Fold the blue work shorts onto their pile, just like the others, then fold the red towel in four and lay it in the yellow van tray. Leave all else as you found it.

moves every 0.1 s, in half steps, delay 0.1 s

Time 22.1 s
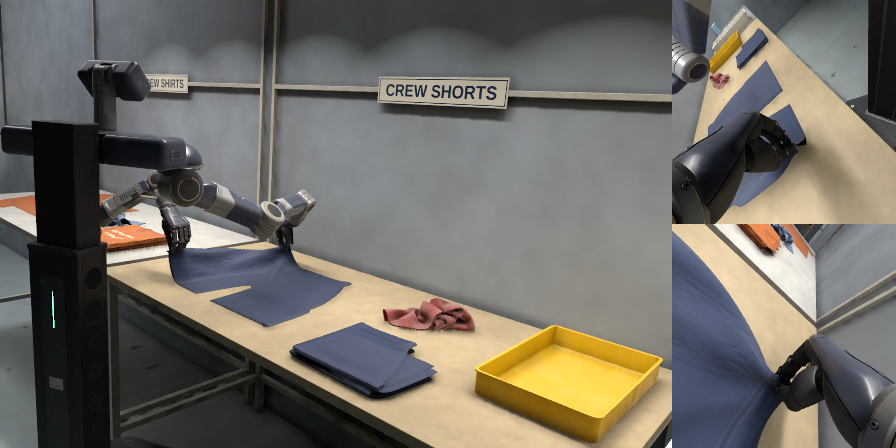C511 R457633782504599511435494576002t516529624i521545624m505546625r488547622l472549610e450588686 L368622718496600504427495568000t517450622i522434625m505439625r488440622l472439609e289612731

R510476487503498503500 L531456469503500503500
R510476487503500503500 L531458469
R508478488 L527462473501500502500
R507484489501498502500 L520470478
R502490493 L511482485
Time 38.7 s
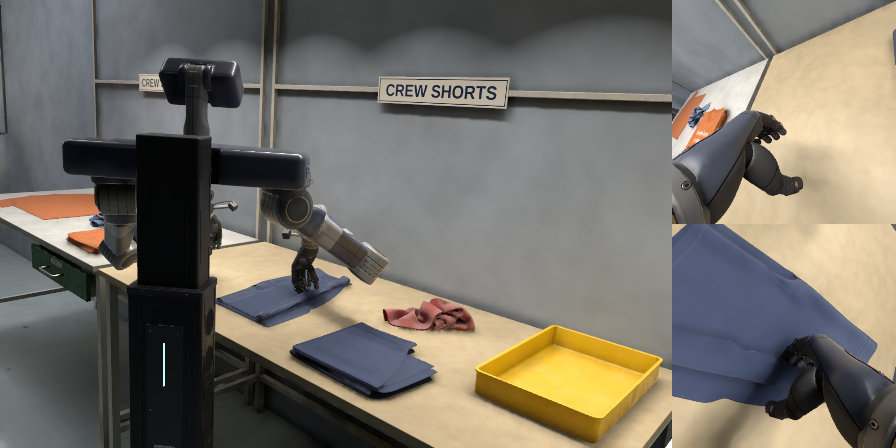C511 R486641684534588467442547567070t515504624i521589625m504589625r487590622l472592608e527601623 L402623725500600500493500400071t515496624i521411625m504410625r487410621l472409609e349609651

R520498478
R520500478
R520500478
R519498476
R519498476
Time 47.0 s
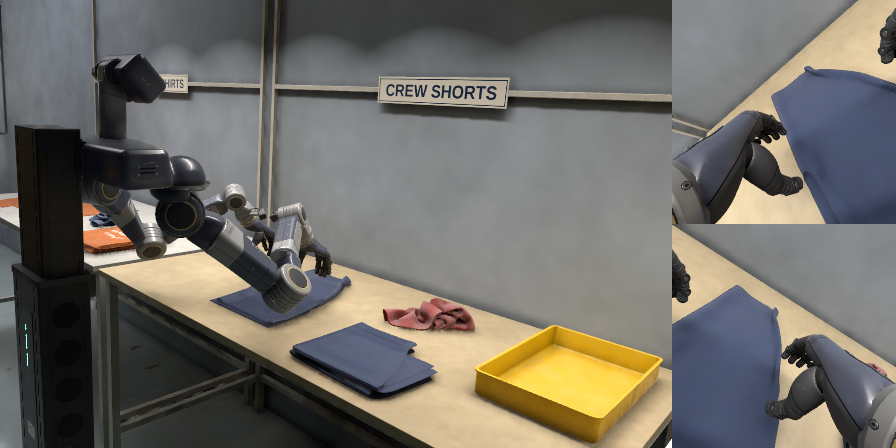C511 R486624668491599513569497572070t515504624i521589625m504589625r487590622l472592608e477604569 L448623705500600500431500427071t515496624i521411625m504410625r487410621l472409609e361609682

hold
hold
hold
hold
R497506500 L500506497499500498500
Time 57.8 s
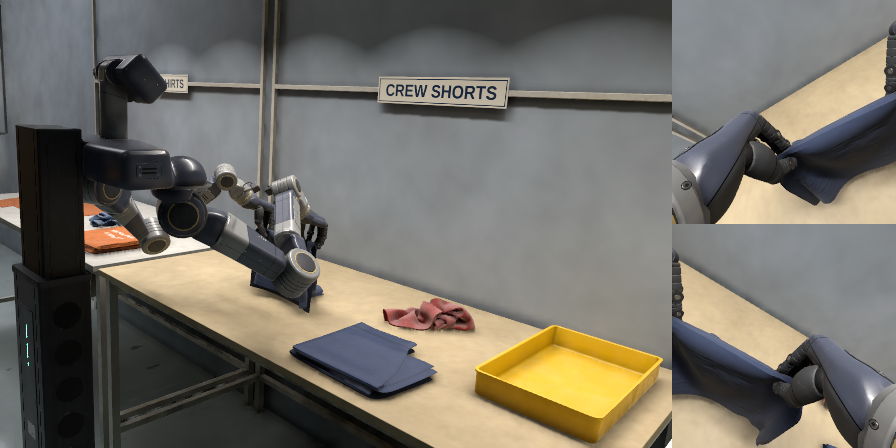C511 R485601670498598521569486571004t515532624i522551626m501551625r487548622l472549610e482595575 L451601703520598499432513428004t518469624i522449626m504451625r487455621l472451610e362605685

R499434498503500497500e516456516 L496434498
R499432498503500497500 L497432497502500496500
R497434497503498497500 L499434498505502496500
R497434497505498496500 L497434500505502496500
R497436497 L497436497503500497500
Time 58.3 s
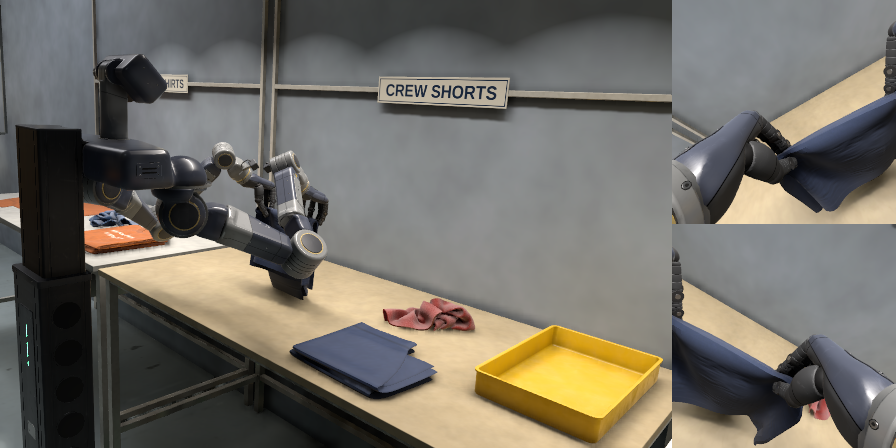C511 R485583670501597523568482571004t515532624i522551626m501551625r487548622l472549610e485584579 L451583703524597502432518428004t518469624i522449626m504451625r487455621l472451610e367595690

R499446496503500497500 L497446497503500497500
R499462498 L497462500
R499480498t505539482 L497480500
L499492498
hold
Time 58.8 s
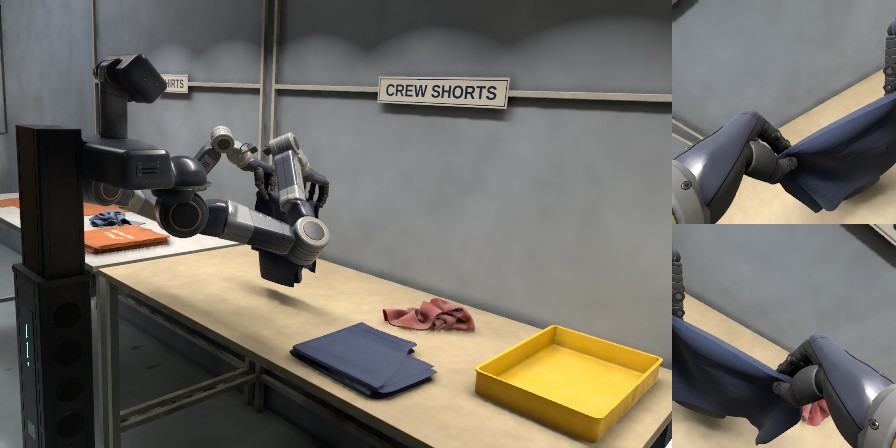C511 R485571670502597526567480571004t515532624i522551626m501551625r487548622l472549610e486578582 L451571703525597504433521429004t518468624i522449626m504451625r487455621l472451610e371587692

hold
hold
hold
R497498497
hold
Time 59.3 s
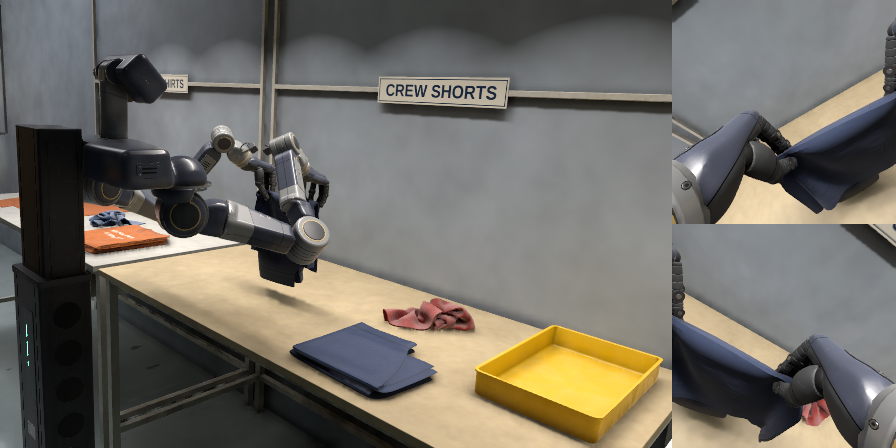C511 R485571670502597526567480571004t515532625i522551626m501551625r487548622l472549610e486578582 L451571703525597504433521429004t518468624i522449626m504451625r487455621l472451610e371587692

R499498496
hold
hold
hold
hold
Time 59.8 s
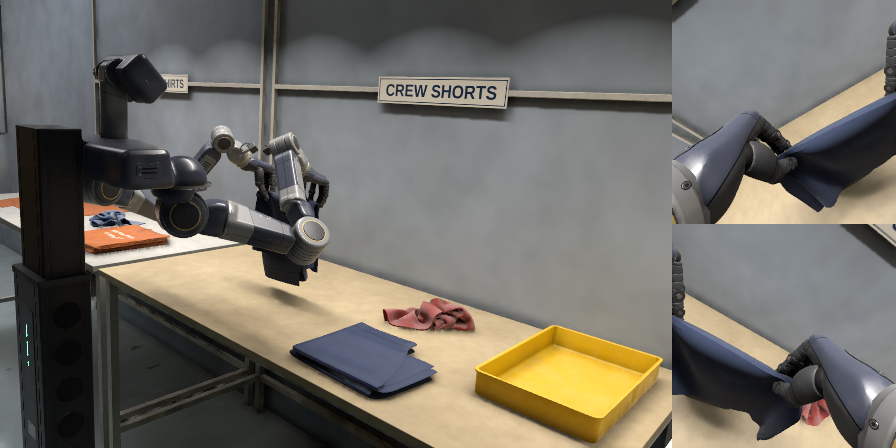C511 R485571670502597526567480571004t515532625i522551626m501551625r487548622l472549610e486578582 L451571703525597504433521429004t518468624i522449626m504451625r487455621l472451610e371587692

hold
hold
hold
hold
hold
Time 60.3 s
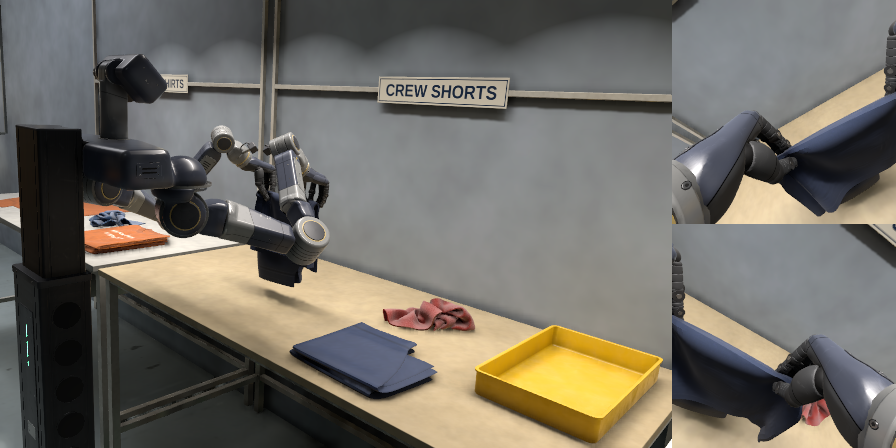C511 R485571670502597526567480571004t515532625i522551626m501551625r487548622l472549610e486578582 L451571703525597504433521429004t518468624i522449626m504451625r487455621l472451610e371587692

hold
hold
hold
hold
hold
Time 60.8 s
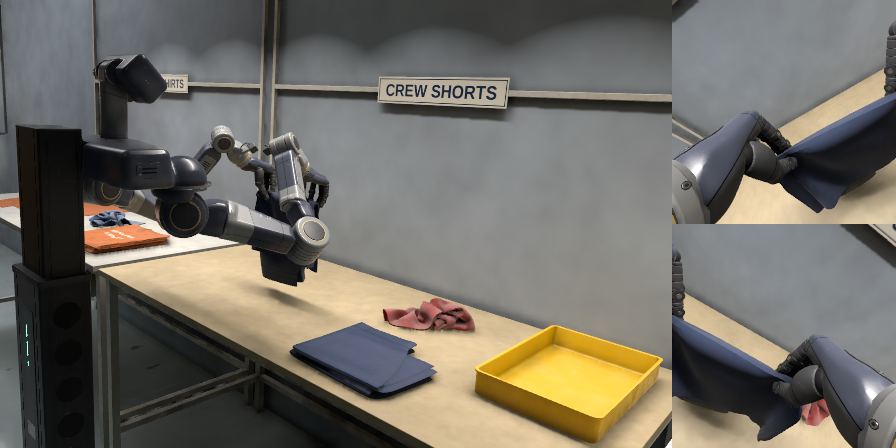C511 R485571670502597526567480571004t515532625i522551626m501551625r487548622l472549610e486578582 L451571703525597504433521429004t518468624i522449626m504451625r487455621l472451610e371587692

Ri496476488
hold
hold
hold
hold
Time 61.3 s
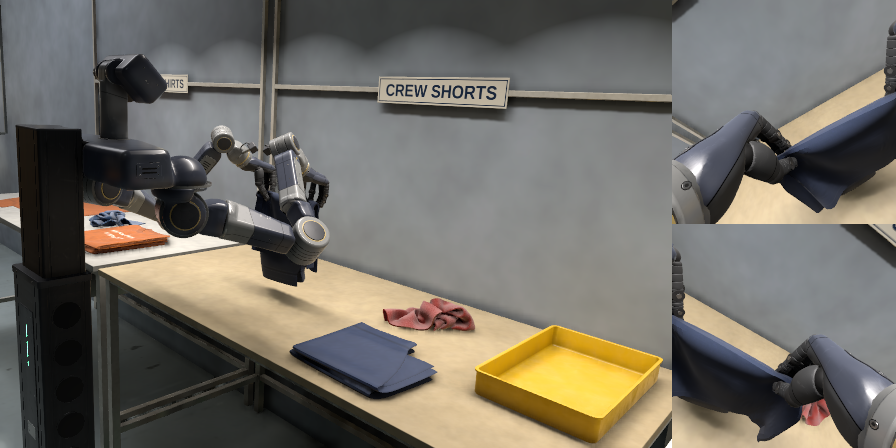C511 R485571670502597526567480571004t515532624i522551626m501551625r487548622l472549610e486578582 L451571703525597504433521429004t518468624i522449626m504451625r487455621l472451610e371587692

hold
hold
hold
hold
hold
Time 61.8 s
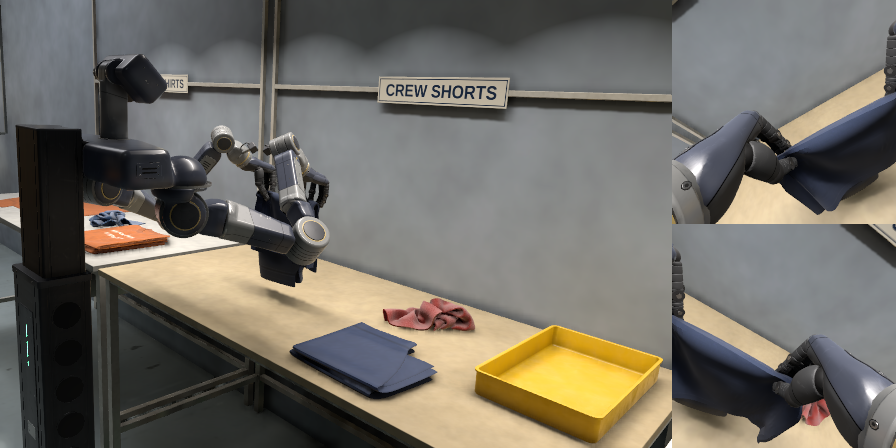C511 R485571670502597526567480571004t515532624i522551626m501551625r487548622l472549610e486578582 L451571703525597504433521429004t518468624i522449626m504451625r487455621l472451610e371587692

hold
hold
hold
hold
hold
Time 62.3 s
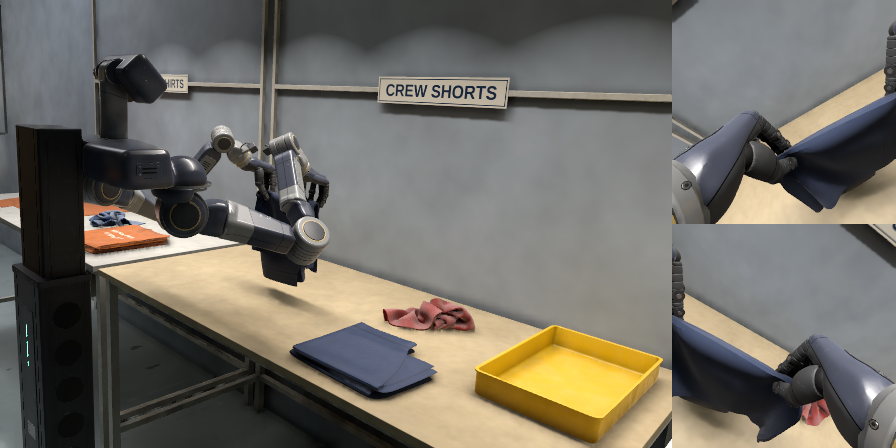C511 R485571670502597526567480571004t515532624i522551626m501551625r487548622l472549610e486578582 L451571703525597504433521429004t518468624i522449626m504451625r487455621l472451610e371587692

B500498500
B498493500
B496486500
B493478500
B491469500
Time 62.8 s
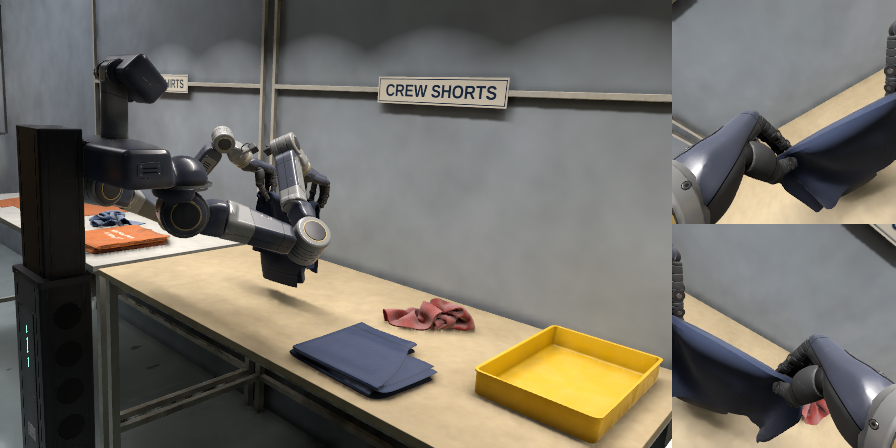C511 R486571669502597525567480571004t515532624i522551626m501551625r487548622l472549610e488578579 L452571701526597504433521429004t518468624i522449626m504451625r487455621l472451610e373587690

B489462500
B487456500
B485450499
B484445499
B483441500
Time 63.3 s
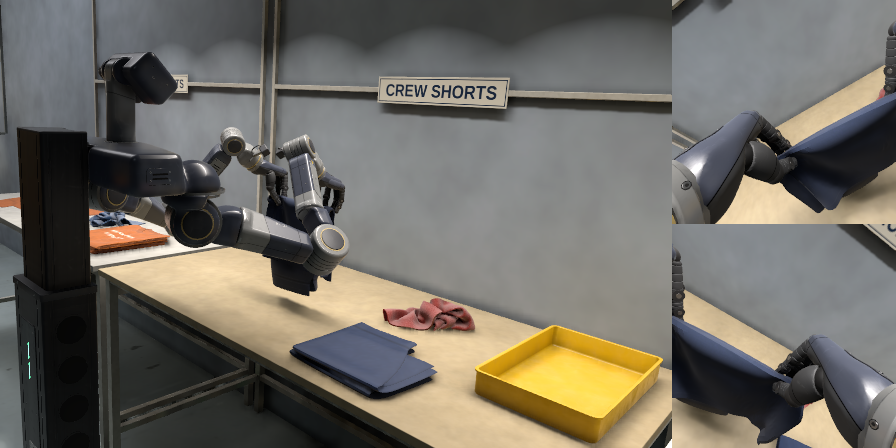C511 R498571648502597525568480571004t515532624i522551626m501551625r487548622l472549610e499578559 L464571681525597504432521429004t518468624i522449626m504451625r487455621l472451610e384587670

L499498496 B482438500
B481435499
B480434499
B480433500
B480433500
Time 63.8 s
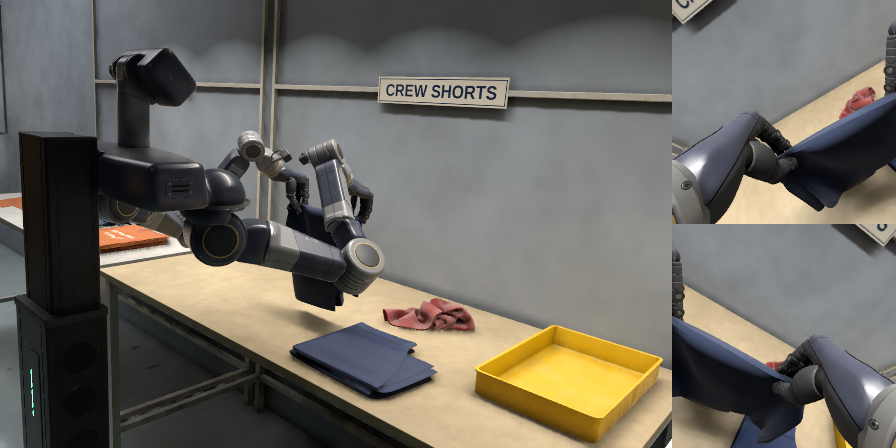C511 R516571617502597526568480571004t515532624i522551626m501551625r487548622l472549610e517578528 L482571649525597504432521429004t518468624i522449626m504451625r487455621l472451610e402587639

B481435499
B482438499
B483441500
B484446500
B485451500
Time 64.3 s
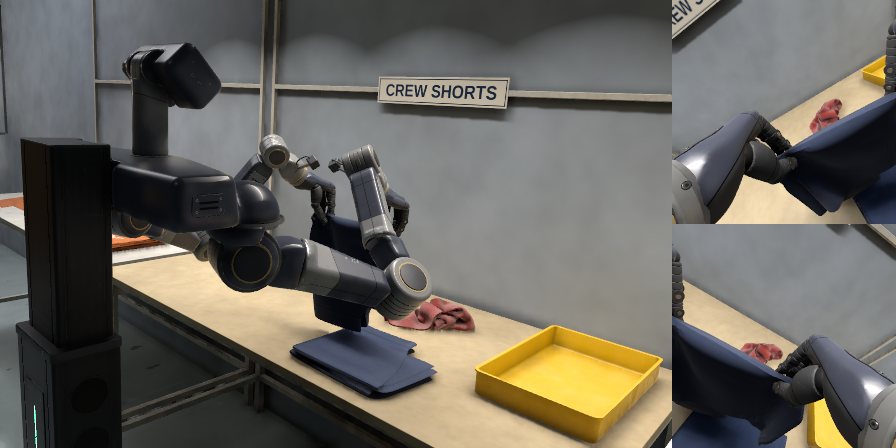C511 R534571584502597526568480571004t515532624i522551626m501551625r487548622l472549610e535578496 L501571617525597504432521429004t518468624i522449626m504451625r487455621l472451610e421587607

B487457500
B489463500
B492470499
B494477499
B496485500
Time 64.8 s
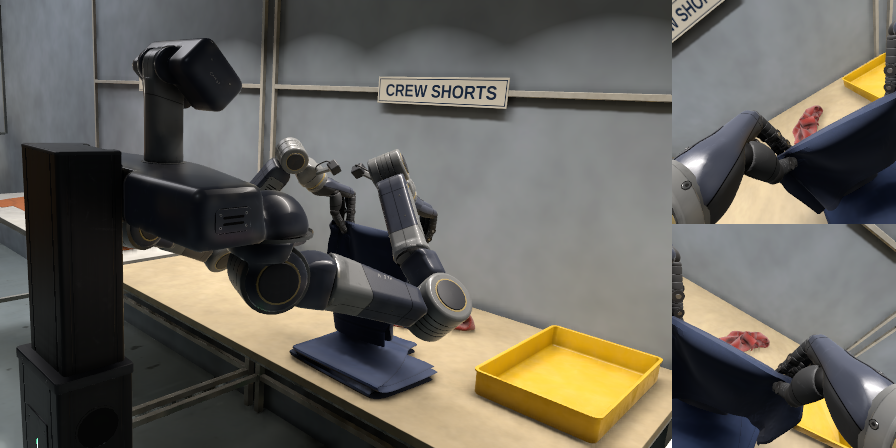C511 R546571563502597526568480571004t515532624i522551626m501551625r487548622l472549610e547578476 L512571596525597504432521430004t518468624i522449626m504451625r487455621l472451610e432587587

hold
hold
hold
hold
hold
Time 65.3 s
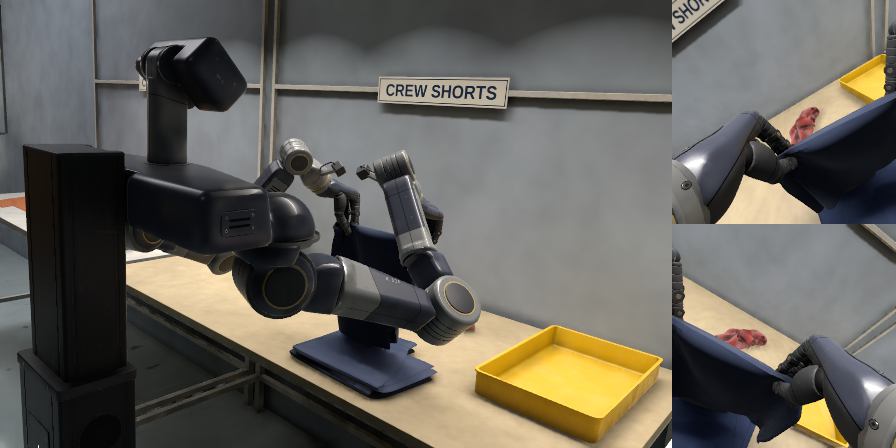C511 R548571561502597526568480571004t515532624i522551626m501551625r487548622l472549610e549578473 L514571594525597504432521429004t518468624i522449626m504451625r487455621l472451610e434587583

hold
R499498496
hold
hold
R498498501 L498500501
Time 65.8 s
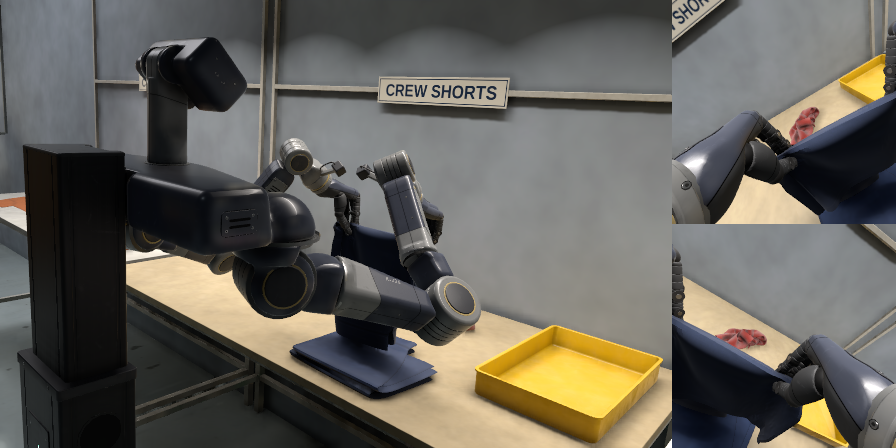C511 R548571561502597526568480571004t515532624i522551626m501551625r487548622l472549610e549578472 L514571593525597504432521430004t518468624i522449626m504451625r487455621l472451610e434587583

R505498506 L505500506
R513498513 L512500514
R522500520502500499500 L521498522502500499500
R526500528 L526500528
R528502531502500499500 L528502531502500499500
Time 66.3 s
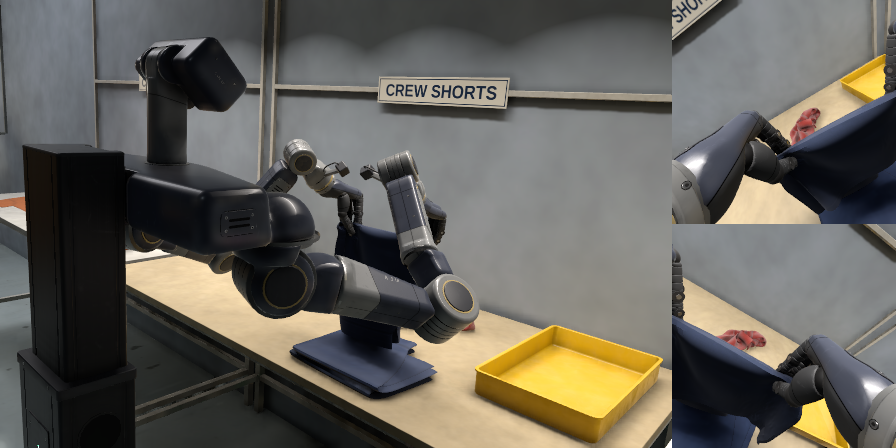C511 R551571564503597526568479570004t515532624i522551626m501551626r487548622l472549610e549577474 L517571596526597504432521430004t518468624i522449626m504451625r487455621l472451610e435586583

R530500532503500497500 L528502534
R530500530 L528500531503500497500
R530500530 L528498531
R530502530503500497500 L528500531503498497500
R528502531e497486513 L527502532
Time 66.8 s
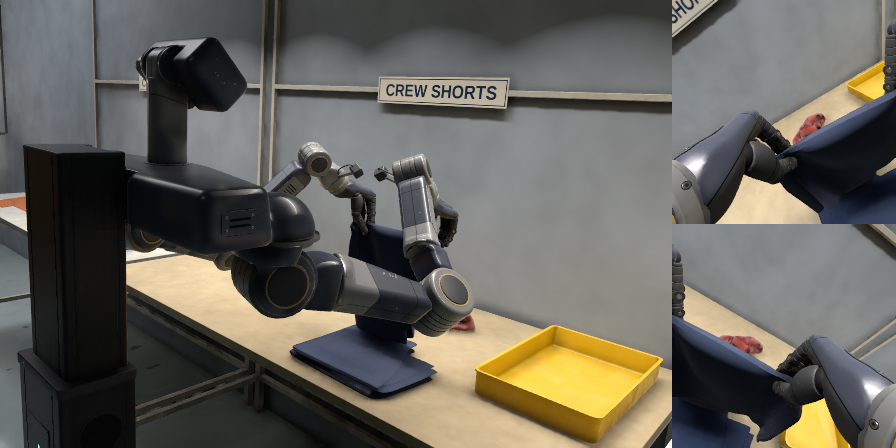C511 R559572573503596527568478570004t515533624i522551626m501551626r487548622l472549610e547576478 L526572606526596505432522430004t518468624i522449626m504451625r487455621l472451610e438584583

R530500532 L528502531
R531498531502500499500 L528500531502500499500
R530500530503500497500 L527500532503500497500
R530500530 L528500531
R530500530 L528500531
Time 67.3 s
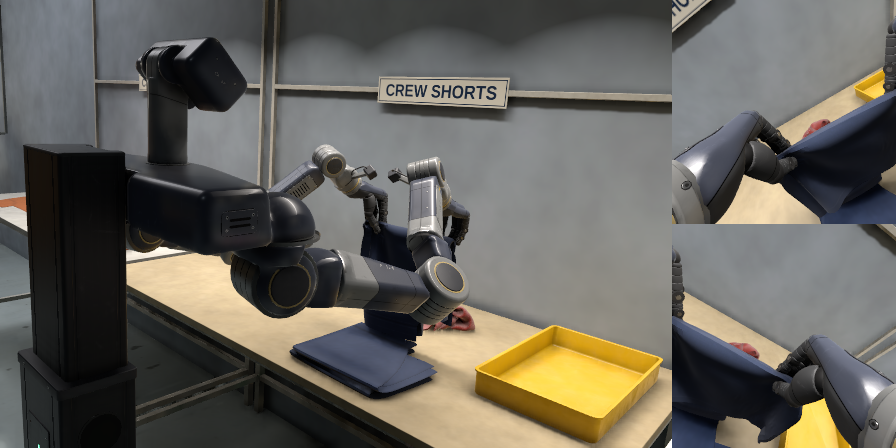C511 R568573583505596528567476570004t515533624i522551626m501551626r487548622l472549610e546572482 L534573615527596507433524430004t518468624i522449626m504451625r487455621l472451610e442580582

R527500529502500496500 L526500531
R522500523 L521498525503498497500e512480498
R516500516 L514498517e507484499
R508498506 L506498508
R502496499
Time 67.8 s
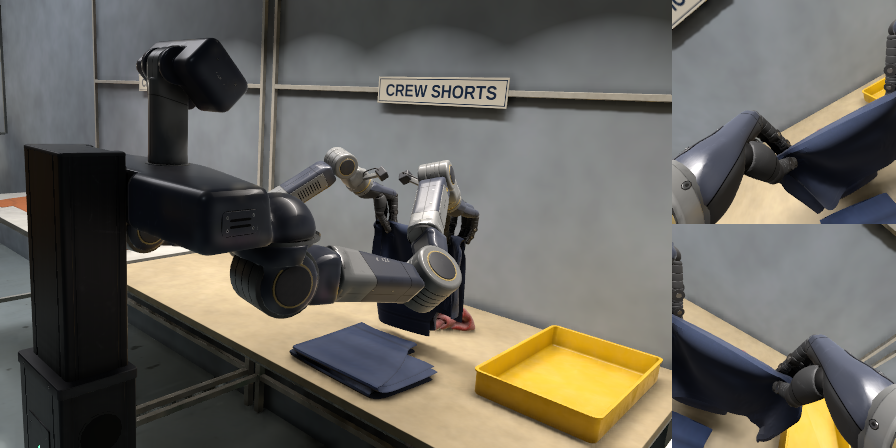C511 R575574590506596529567474570004t515533624i522551626m501551626r487548622l472549610e543569488 L542574623528596508434526430004t518468624i522449626m504451625r487455621l472451610e446575581

hold
hold
L496498498
hold
hold
